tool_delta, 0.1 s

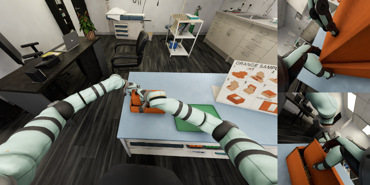R -2 458 373, -15 95 27, -46 -31 83, 52, tips 13 4 105, 18 71 106, 3 68 105. L -36 519 477, 11 99 8, -81 14 -58, 60, tips 13 -3 104, 18 -76 105, 3 -76 105. Base. Head 4 40. Camera 577, -1 74 67, 100 1 0

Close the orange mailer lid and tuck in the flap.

R503489510496500499486t499507500i500497500m500498500 L500500500500500500499t500500500i502502500m500501500 B500500500 E500500
